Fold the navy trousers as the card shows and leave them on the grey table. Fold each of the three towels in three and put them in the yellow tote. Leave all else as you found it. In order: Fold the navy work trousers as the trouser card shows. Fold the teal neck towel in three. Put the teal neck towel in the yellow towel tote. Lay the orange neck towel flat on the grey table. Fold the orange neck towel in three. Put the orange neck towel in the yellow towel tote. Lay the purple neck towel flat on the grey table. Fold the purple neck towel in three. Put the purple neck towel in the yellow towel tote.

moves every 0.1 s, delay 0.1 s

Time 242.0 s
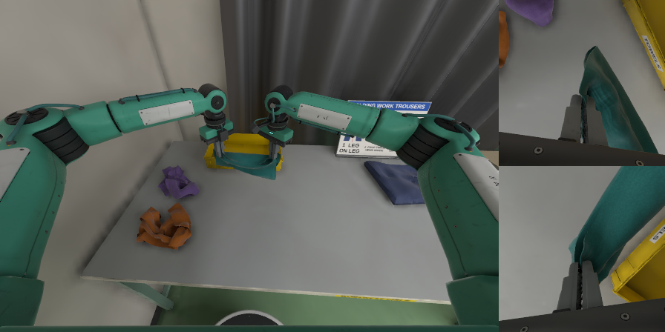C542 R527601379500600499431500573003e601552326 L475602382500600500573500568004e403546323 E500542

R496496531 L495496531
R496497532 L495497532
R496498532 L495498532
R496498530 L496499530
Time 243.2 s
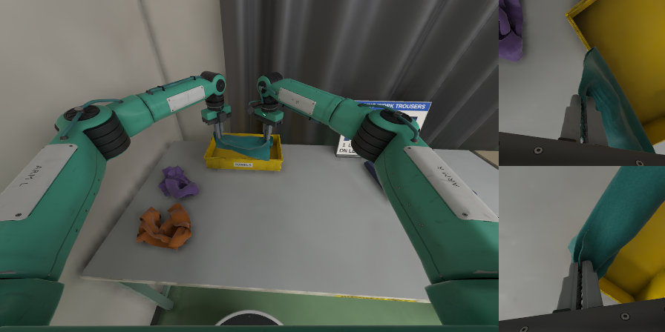C542 R523600405500600500431500573003e580551331 L471600408500600500573500568004e420548329 E500542

hold
hold
B505500500
B513500500
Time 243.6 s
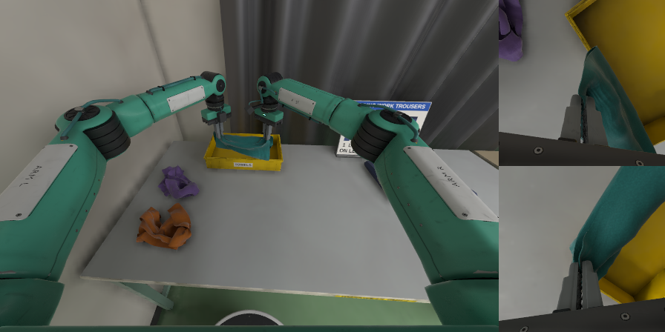C542 R523600405500600500431500573003e580551332 L471600408500600500573500568004e420548330 E500542

B523500500
B531500500
B537500500
B542500500
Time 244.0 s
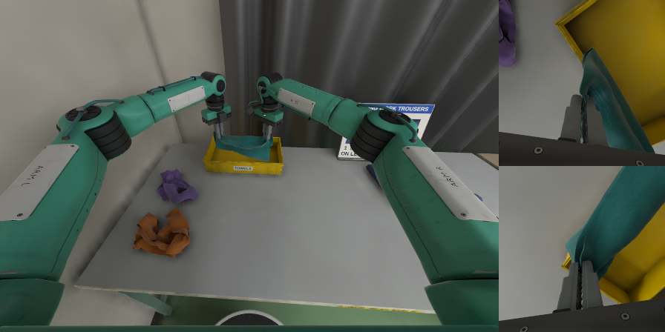C542 R523600406500600500431500573003e579552334 L471600409500600500573500568004e421548332 E500542

B546500500
B548500500
B547500500
B545500500
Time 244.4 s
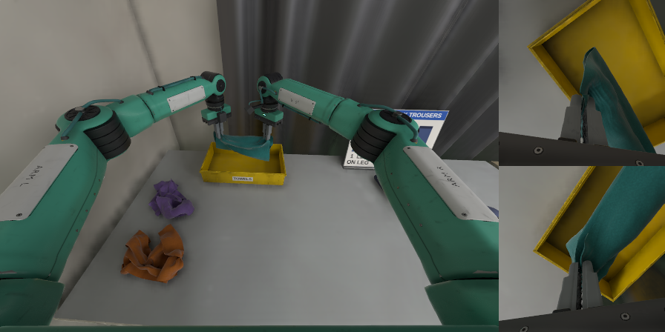C542 R523600406500600500431500573003e580551334 L471600408500600500573500568004e420548332 E500542

B541500500
B537500500
B530500500
B522500500
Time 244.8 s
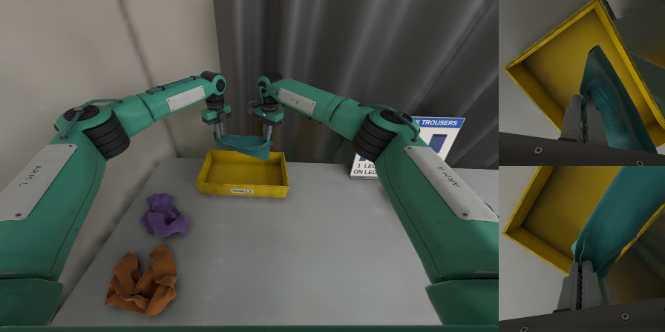C542 R523600405500600500431500573003e580551332 L471600408500600500573500568004e420548330 E500542

R500498497 B514500500
hold
hold
hold
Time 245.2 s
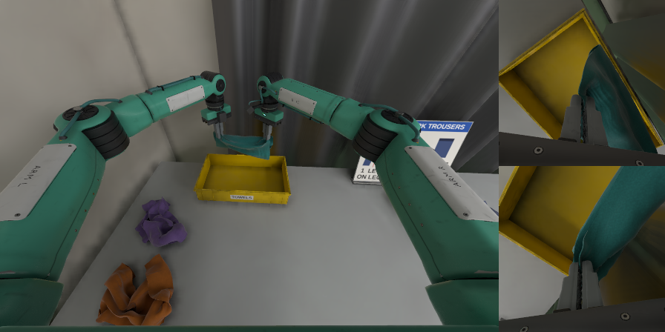C542 R523600405500600500431500573003e580551330 L471600407500600500573500568004e420548328 E500542

hold
hold
hold
hold
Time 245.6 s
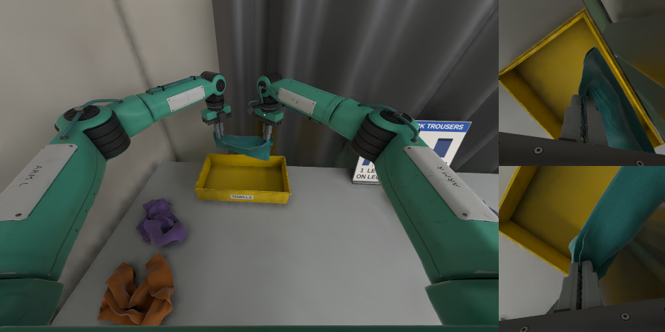C542 R523600405500600500431500573003e580551331 L471600408500600500573500568004e420548329 E500542

hold
hold
hold
hold
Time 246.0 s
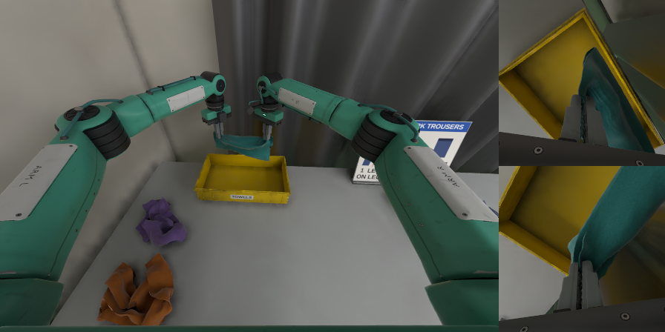C542 R523600405500600500431500573003e580551331 L471600408500600500573500568004e420548329 E500542

hold
hold
hold
hold
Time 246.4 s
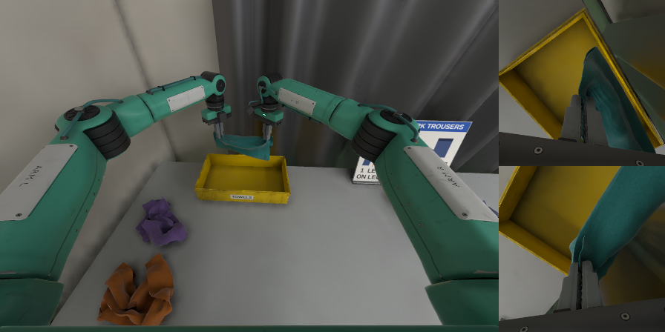C542 R523600405500600500431500573003e580551331 L471600408500600500573500568004e420548329 E500542

hold
R500501499 L500501499
R500504498 L500504499
R500507498 L500507498
R500509499 L500509498
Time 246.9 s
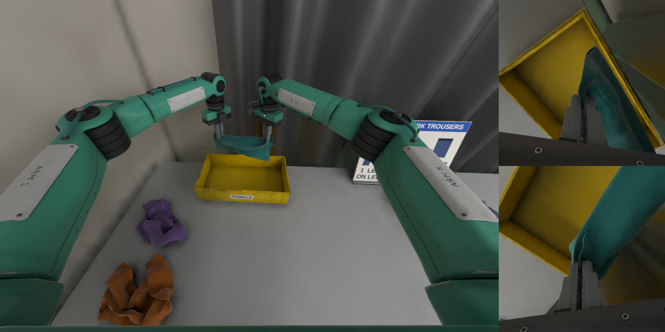C542 R523601405500600500431500573003e580552331 L471602408500600500573500568004e420549329 E500542

R500512499 L500512498
R499515498 L499515499
R499518498 L499518499
R499520499 L500521499
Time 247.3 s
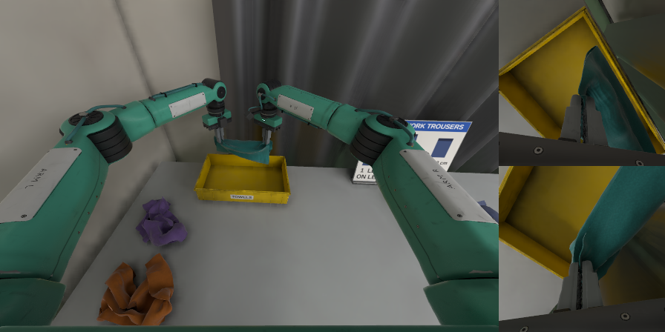C542 R523608405500600500431500573003e580556331 L471609408500600500573500568004e420553329 E500542

R500522498 L500522498
R500522498 L500522498
R500522498 L500522498e505512501
R500522498 L500521498e506509502
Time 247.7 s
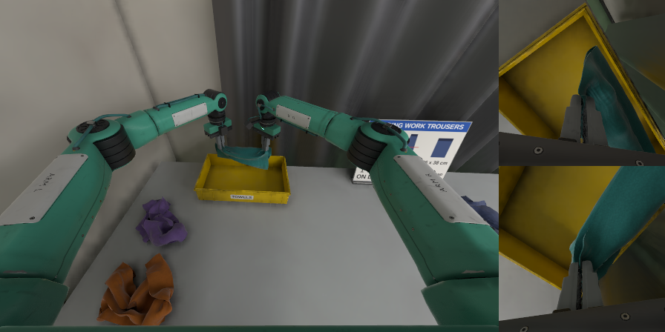C542 R523617405500600500431500573003e580561331 L471618408500600500573500568004e419558329 E500542

R500521495 L500521496
R500521492 L500521492
R501520490 L500520489
R501519488 L500519488
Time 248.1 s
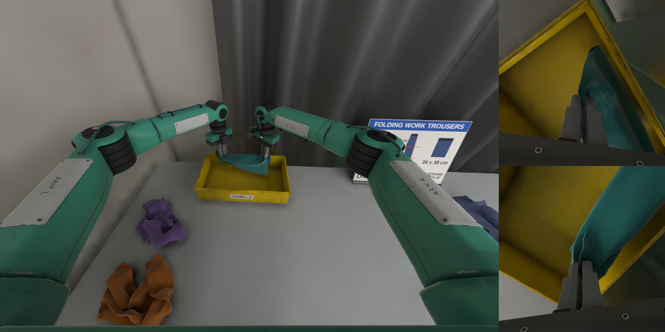C542 R522627403500600500431500573003e582565331 L470627406500600500573500569004e417562329 E500542

R501518486 L500519487
R500517485 L500517485
R500517483 L500516483
R501516482 L500516482
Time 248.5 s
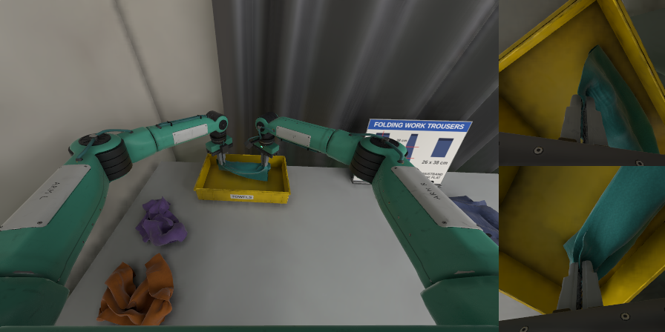C542 R522635398500600500431500573003e586569330 L471635401500600500573500568004e413566327 E500542

R501515482 L500516482
R500514482 L501514482e492505496
R500515481 L500515481e493505497
R500515481 L500514481
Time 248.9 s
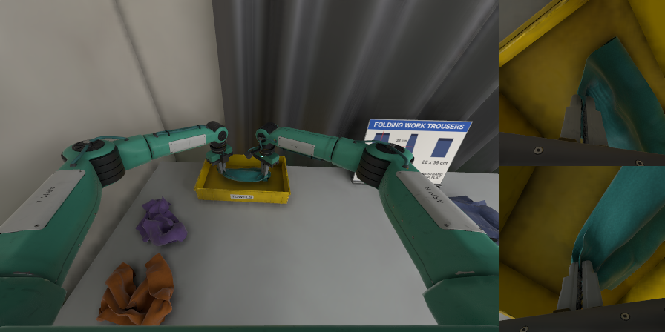C542 R523642391500600500431500573003e591573328 L471643393500600501573500568004e408568326 E500542

R501514482 L500514481
R501513482 L500513482
R500511483 L501512484
R501509486 L500510486
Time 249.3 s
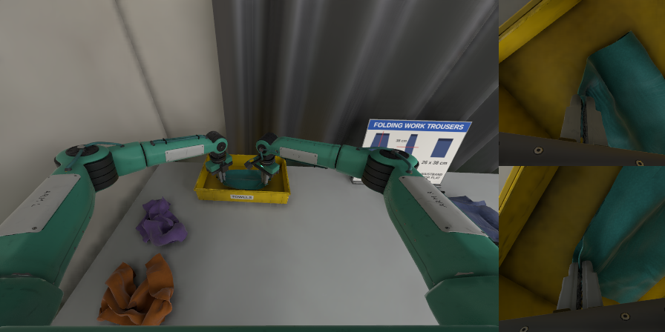C542 R523649383500600500431500573003e595576327 L471650386500600500573500568004e404571324 E500542

R501507488 L500507488
R500506490 L500505490
R500504493 L500503493
R500502495 L500502495
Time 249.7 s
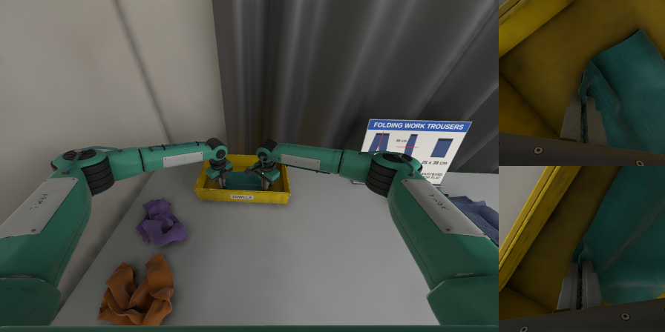C542 R523652379500600500431500573003e597577326 L471653381500600500573500568004e402573323 E500542

hold
hold
hold
hold
R503500496500500500513 L498499496500500500512
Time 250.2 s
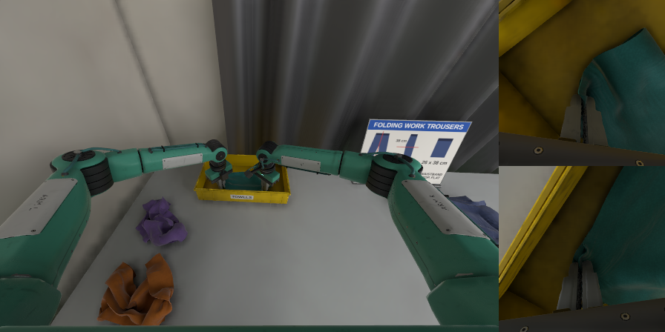C542 R523653378500600500431500573003e597578326 L471653381500600500573500568004e402573323 E500542

R505500494500500500529 L495499494500500500528
R506499493 L494499493
R506498492 L494499493
R507499492 L493499492
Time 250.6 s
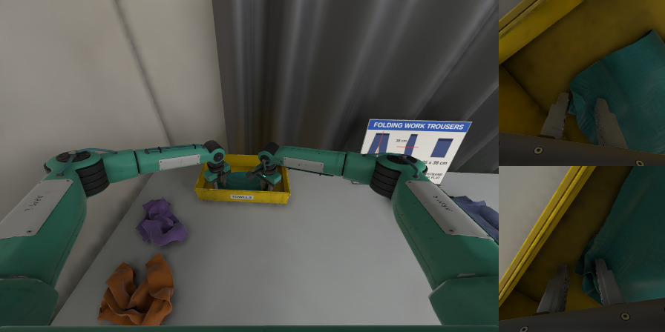C542 R525653376500600500431500573032e600577325 L468653379500600500573500568032e399573322 E500542

R507498492 L493498492
R504492494 L495492495e496494499
R501484497 L499484498e498490500
R501476499 L500475499e499488501
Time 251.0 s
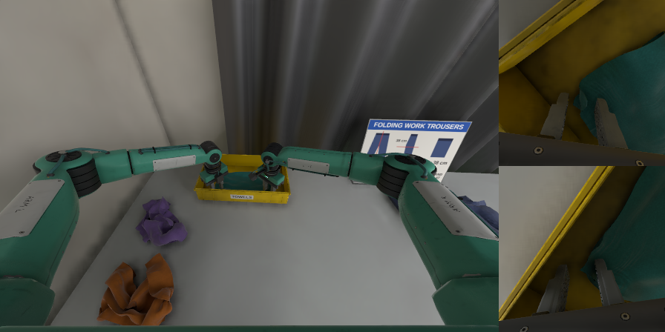C542 R527650373500600500431500573032e603576324 L466650377500600500573500568032e396570320 E500542

R501471500 L500471499
R500469499 L500469499
R500468499 L500468499
R500468500 L501468499
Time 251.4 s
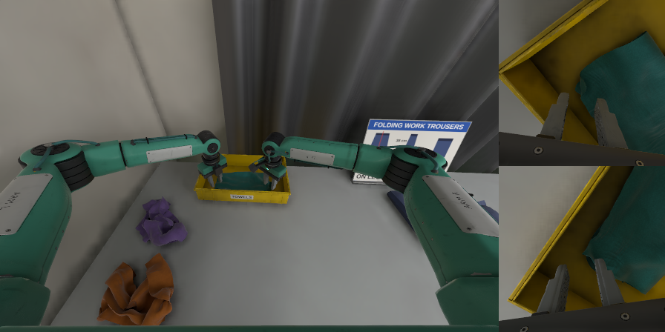C542 R527637374500600500431500573032e605570324 L466637377500600500573500569032e394564320 E500542

R500470499 L501470499
R501475499 L500474499e500486501
R501480499 L500480499
R500488499 L500489499
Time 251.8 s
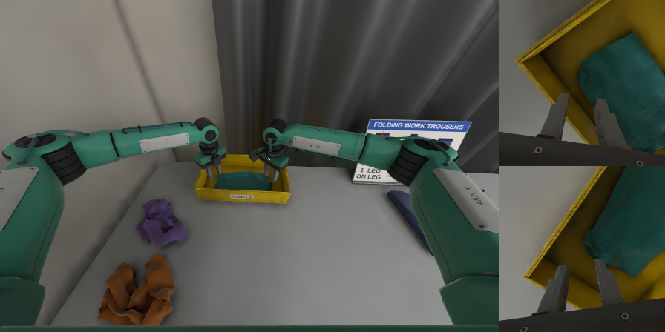C542 R527626374500600500431500573032e605564325 L466626377500600500573500568032e393558320 E500542

L500496499
hold
hold
hold
B496495500
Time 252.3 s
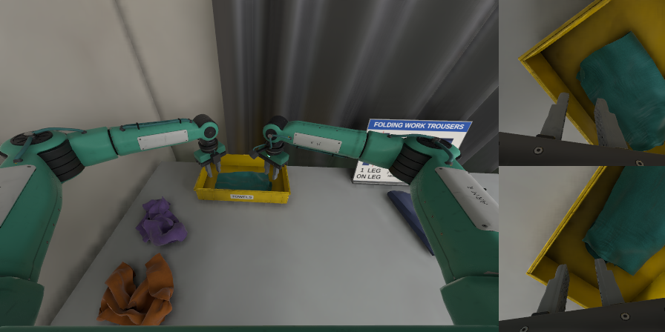C542 R527625374500600500431500573032e605564325 L466626377500600500573500568032e393558320 E500542

B488486500
B479475500
B472466500
B466459500
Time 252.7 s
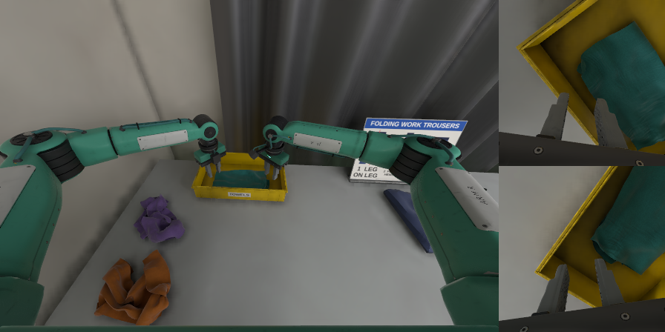C542 R528625373501600500431501573032e609564322 L467626376500600500573500569032e397557317 E500542

B462454501
B460452501
B460451500
B462454500
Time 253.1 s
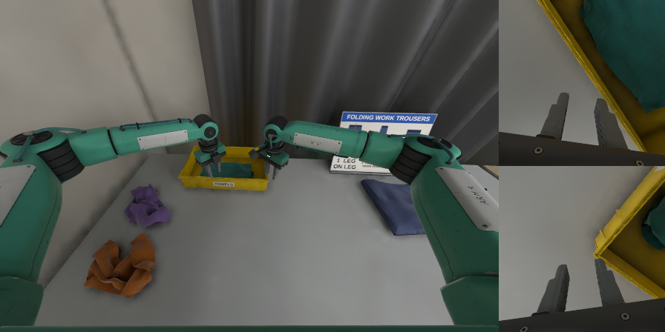C542 R527625374500600500431500573032e605564325 L466626377500600500573500568032e393558320 E500542

B465457500
B470464500
B477472500
B485482500
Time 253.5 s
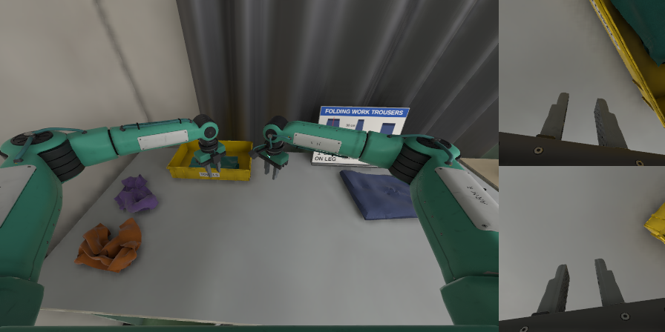C542 R526625374500600500431500573032e605564324 L466625377500600500573500568032e394558320 E500542

B494492500
hold
hold
hold
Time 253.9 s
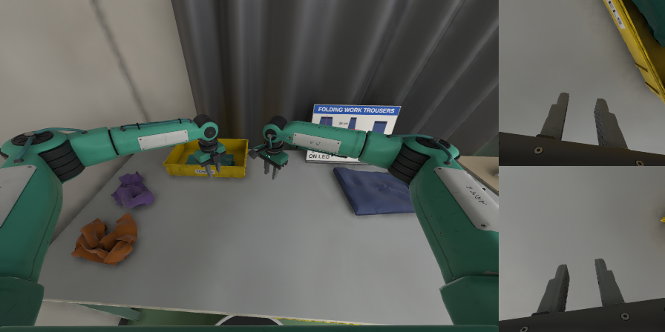C542 R527625374500600500431500573032e605564325 L466626377500600500573500568032e393558320 E500542

hold
hold
hold
hold
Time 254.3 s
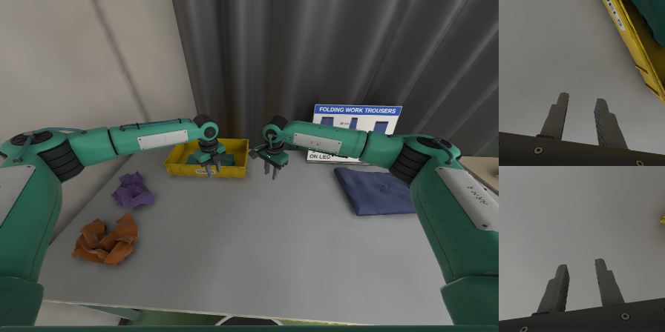C542 R527625374500600500431500573032e605564325 L466626377500600500573500568032e393558320 E500542

hold
hold
R501499498 L498498498500499500500
R503498497 L496498497500497500500
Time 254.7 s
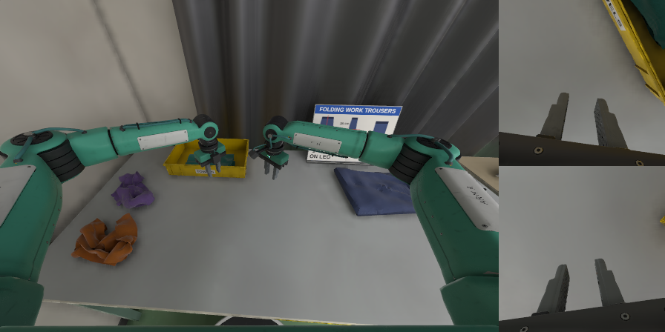C542 R527625374500600500431500573032e605564325 L466626376500600500572500569032e393558320 E500542

R504498496 L494498495500495500500
R504498495 L492498494500494500500
R505498493 L489498493500493500500
R507497492 L486497493500490500500
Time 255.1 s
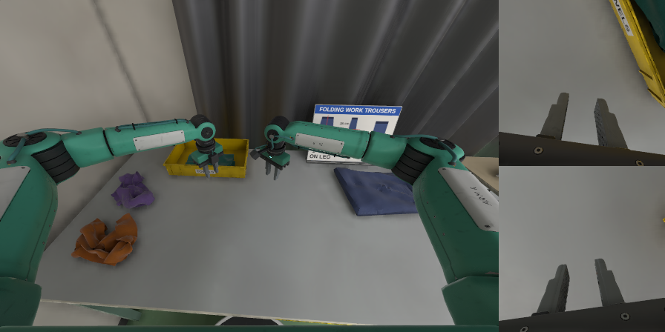C542 R528625372500600500431500573032e608564324 L463625375500600500567500574032e390558317 E500542

R509497492 L483497491500488500500
R510497490500500500503 L481497489500486500500
R511497489 L478497488500484500500
R512496488 L476497488500483500500
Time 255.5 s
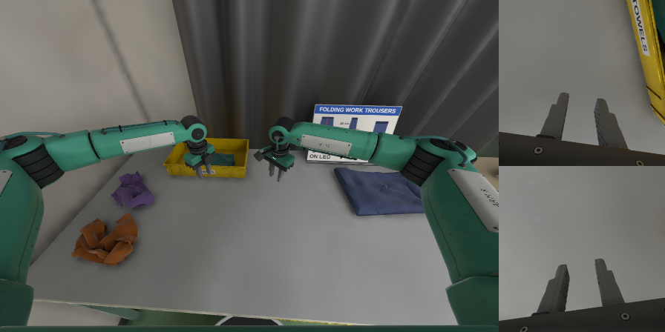C542 R532624369500600500431500573035e613563321 L455624371500600500552500585032e382557312 E500542

R513496487 L474498487500483500500e480497484
R513496487 L474498486500482500500
R514496487 L474498487500481500500
R514496487 L474498487500481501500
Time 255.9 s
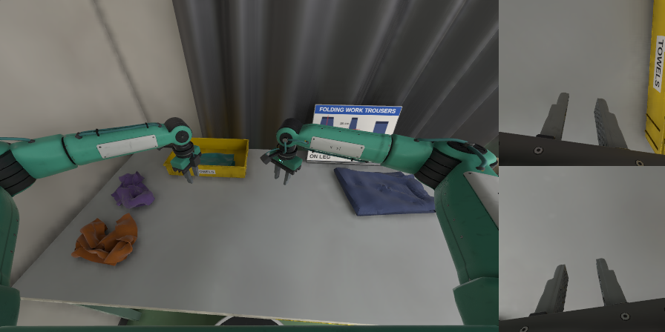C542 R538623364500600500431500573035e619562318 L444624366500600501527499596032e373556305 E500542

R513497487 L474498487499482501500
R513497487500500500503 L474499487499482500500
R514496487 L474499488500482500500
R514496487 L475499488500482500503e485499482
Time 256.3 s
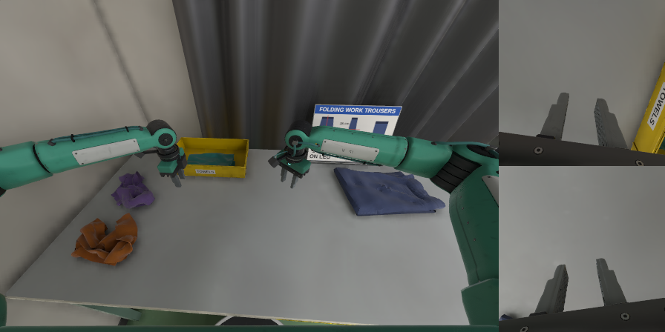C542 R543621358500600500431500573038e626562313 L433624361500600500500500600032e365557296 E500542

R514496487 L475499488500482500500e486498482
R513497487 L474499488500482500500e486499481
R513497487 L474499488500482500500
R513496488 L475499489500482500500
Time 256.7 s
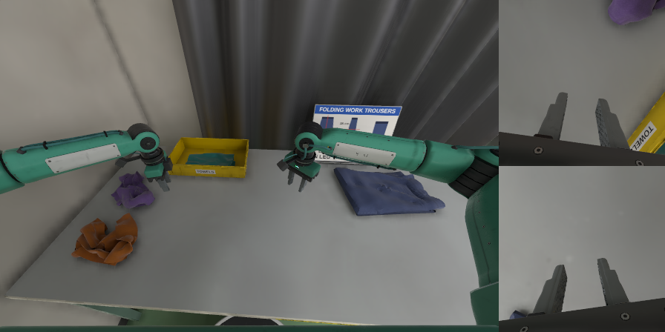C542 R549620353500600500431500573038e632561309 L421624356500600500473500596035e358557287 E500542

R513496487 L475500489500481500500
R514496487500500500503 L474501489500481500500
R514497487 L474503489500482501500
R514497487 L474505489500482501500
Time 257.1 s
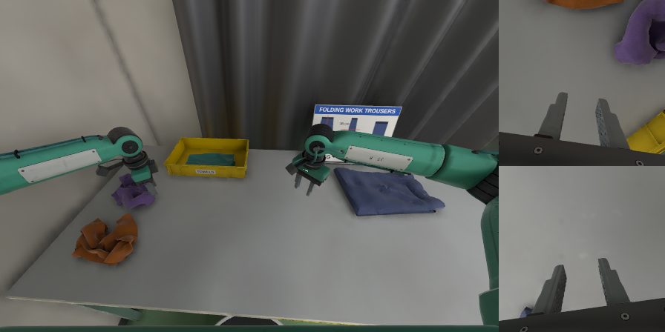C542 R556619348500600500431500573041e637561304 L409625351500600500444500583035e353558278 E500542

R513497488 L475507490500482500500
R513496488 L475508490500482500500
R513496487 L474510490500481500500
R514496487 L474510490500481500500
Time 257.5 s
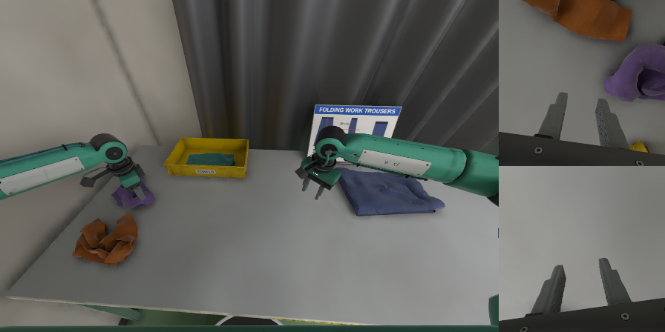C542 R561618343500600500431500573041e643561298 L398629347500600500423500564035e349559269 E500542

R514497487 L475511490500482500500
R514497487500500500503 L475512490500482500500
R513497487 L476512490500482500500
R513496488 L477512491500483500500
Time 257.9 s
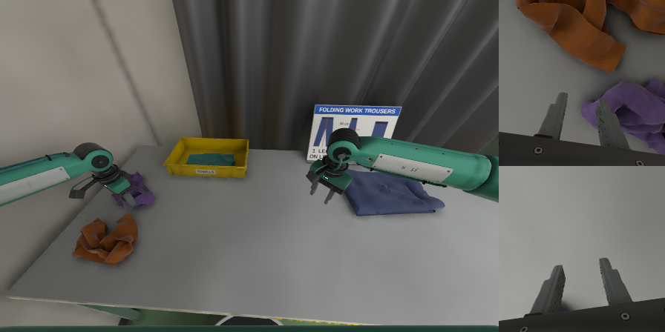C542 R566617338500600501431500573044e648560292 L388633344500600500410500544035e346561261 E500542

R512496488 L478512492500484500500
R510497490 L480511492500486500500
R509498491 L483510493500488500500
R508498492 L485508495500489501500
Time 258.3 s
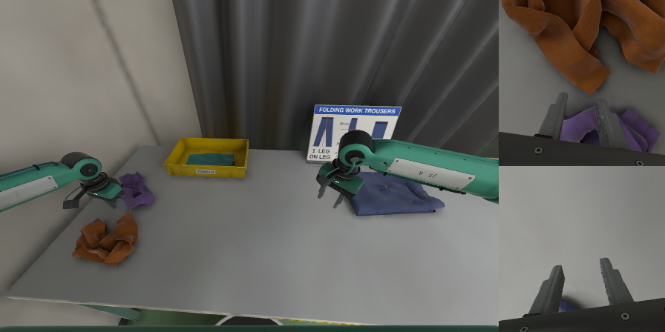C542 R571616334500600501431500573044e651560287 L379639340500600500403500522035e345562256 E500542

R507498494 L489506496500492501500
R505498495 L492504497500494500500
R504499496 L494503497500495500500
R503499497 L496502498500496500500
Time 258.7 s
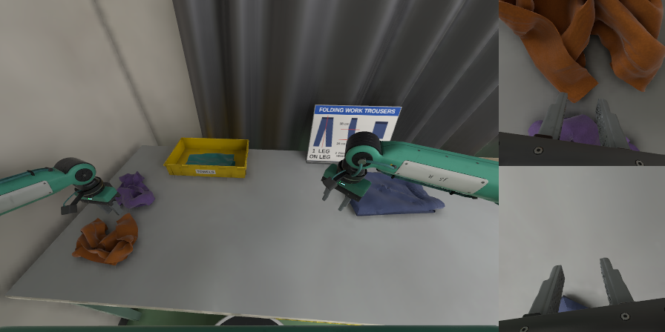C542 R573615331500600500431500573044e653560284 L374642339500600500400500510035e344562254 E500542

R502499498 L498501498
hold
hold
hold
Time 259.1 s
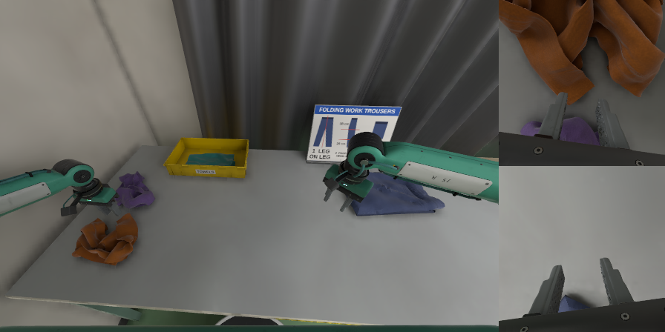C542 R574615331500600500431500573044e653560283 L373643339500600500400500508035e344562254 E500542

hold
hold
L501498500
hold
L501498499
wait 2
L500503499e500498504
Re500497501 L500509499501500500497e501499504
